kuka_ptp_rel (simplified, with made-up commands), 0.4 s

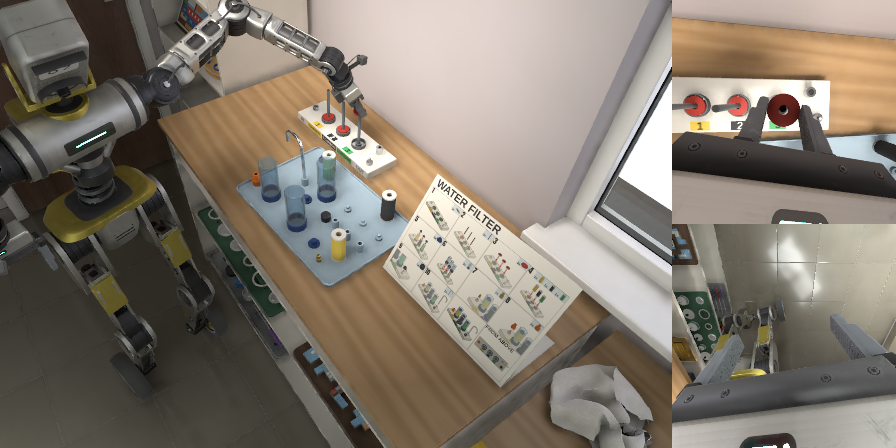R joints -12 112 32 132 -61 89 -129, 288 -283 298, 0 0 -100, 0 -100 0, 110. L joints 32 109 -57 83 -94 51 55, 296 722 176, 18 41 -89, 92 -39 0, 39. Torso joints 453. Base. Camera 1129 -305 1111, -45 50 -74, 74 67 0

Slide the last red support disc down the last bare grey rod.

L: PTP_REL {A1 -1.18, A2 -1.97, A3 -2.24, A4 -0.72, A5 -1.52, A6 -3.33, A7 1.86}
L: GRIP(30.2)
